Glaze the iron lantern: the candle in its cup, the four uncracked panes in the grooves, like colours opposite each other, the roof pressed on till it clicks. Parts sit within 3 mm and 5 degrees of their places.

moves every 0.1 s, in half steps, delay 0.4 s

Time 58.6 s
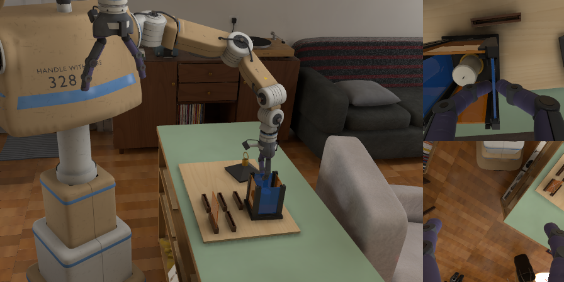C527 R452585482499600500572501569126t500426646i500574647e396524487 L559704581501600499483501599005t500512644i500490645e526598608

Lt500502501i500497501
hold
L498484500t500513500i500487500e505488492
L498464500t500513500i500486500e506476500
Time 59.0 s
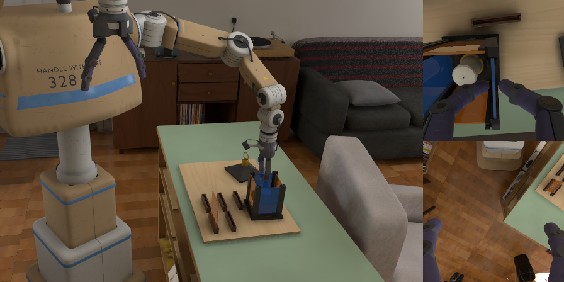C527 R451585481499600500572501569126t500426646i500574647e396524487 L559704581501600499484501599012t500515645i500486645e526598608

L493450516500502500500e500470526
L485450545t500504500
L480462575500502502500
L477480595502504502500
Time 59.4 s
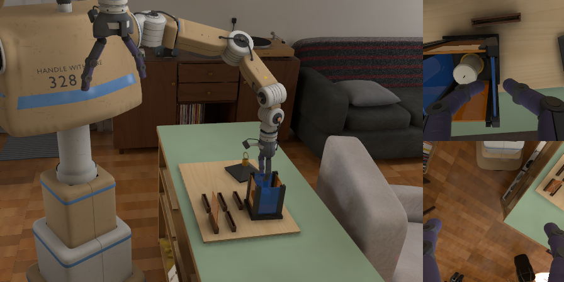C527 R452585481499600500572501569126t500426646i500574647e396524487 L560701581501600499484501599035t500527646i500475646e526595609

L474492602
L472496604
L474498602500504500500
L474498602
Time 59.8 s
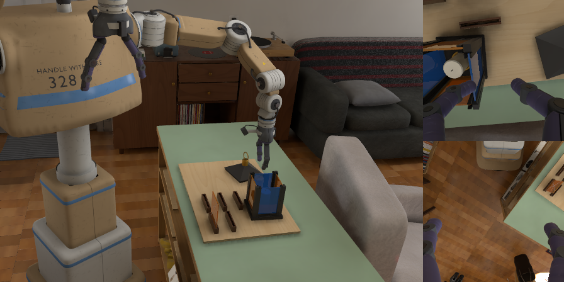C527 R451585482499600500572501569126t500426646i500574647e396524487 L557694594501600499485501599044t500530646i500470646e523590623

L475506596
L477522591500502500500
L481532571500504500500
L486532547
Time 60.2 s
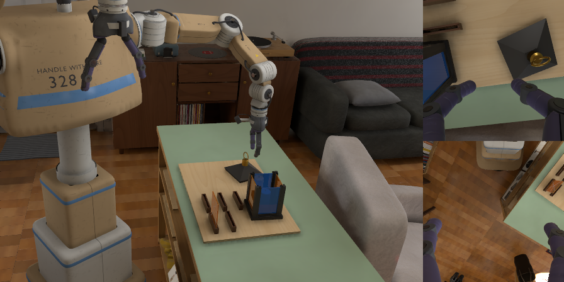C527 R451585482499600500572500569126t500426646i500574647e396524487 L552694613501600500488501599044t500531646i500470646e517589635

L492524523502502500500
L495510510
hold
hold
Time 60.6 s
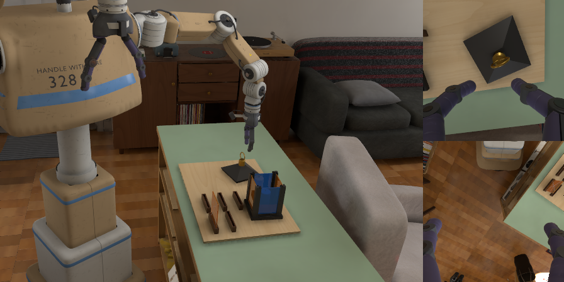C527 R451585482499600500572500569126t500426646i500574647e396524487 L548699630500600499490501599044t500531646i500470646e512588643

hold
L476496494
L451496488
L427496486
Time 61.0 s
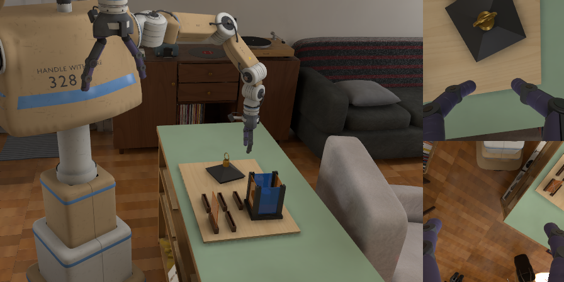C527 R452585481499600500572500569126t500426646i500574647e396524487 L548702632500600500490500600044t500531646i500470646e513589642

L419496486
L425496486
L443496488498498500500
L470498494
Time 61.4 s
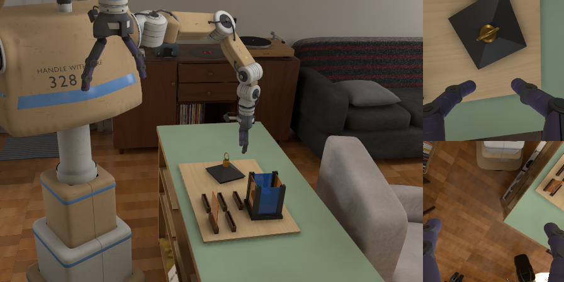C527 R452585482499600500572501569126t500426646i500574647e396524487 L542702631500600500490500600044t500531646i500470646e511588644

L488498499
hold
hold
L498520500500502500500
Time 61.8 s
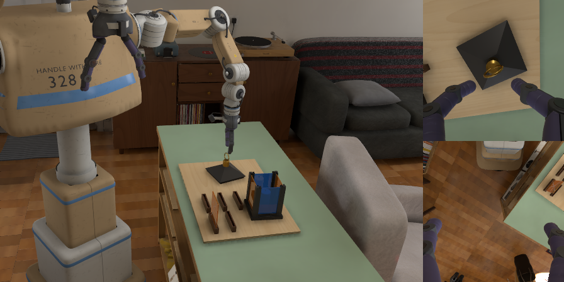C527 R451585482499600500572500569126t500426646i500574647e396524487 L529702628501600500489500599044t500531646i500470646e506586650

L498544500
L498560500
L498560500t500499500
L496548500t500493498i500510498
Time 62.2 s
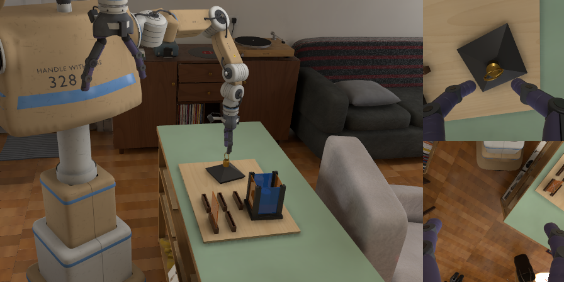C527 R452585482499600500572501569126t500426646i500574647e396524487 L529702628500600500489500599044t500531646i500470646e506586650

L496534502t500497500i500503500
L496514500t500491498i500513497
L496502500t500501501i500498501
hold
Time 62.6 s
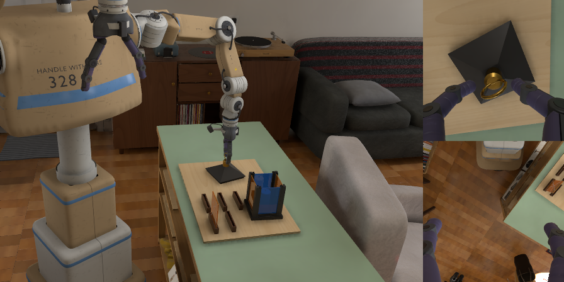C527 R452585481499600500572500569126t500426646i500574647e396524487 L529715628500600500490500600043t500530646i500470646e512591642

Lt500497501i500501502
Lt500496500i500503501
Lt500495500i500505500
Lt500495500i500505500
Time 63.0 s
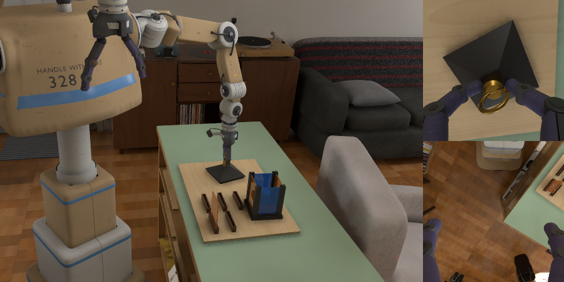C527 R451585482499600500572500569126t500426646i500574647e396524487 L528719628500600500490500599031t500524645i500477645e514595639

Lt500495500i500505500
Lt500501500i500502500
Lt500488495i500518493
Lt500476488i500535481
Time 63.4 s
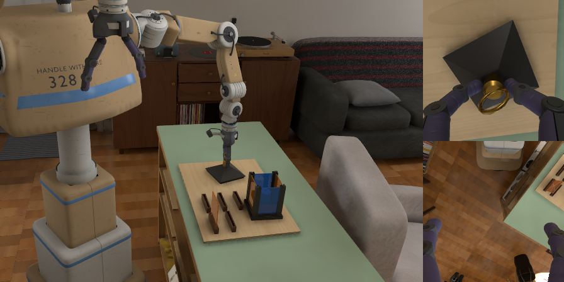C527 R451585482499600500572500569126t500426646i500574647e396524487 L528719628500600500490500600025t500521646i500479647e514595639

Lt500467481i500545470
Lt500468482
L498492500
L498476500t500469483
L498456500
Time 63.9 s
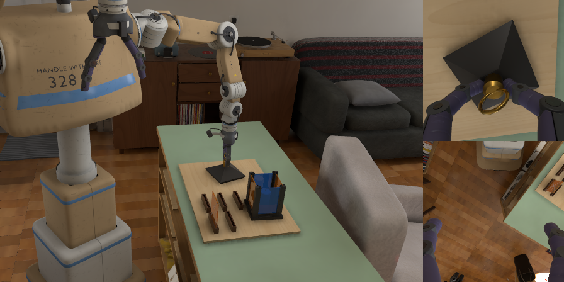C527 R452585482499600500572501569126t500426646i500574647e396524487 L528719628500600500490500600019t500518645i500482646e514595639

L498440502500502500500
L498426500500506500500
L498410496500508500500
L501396490500510502500
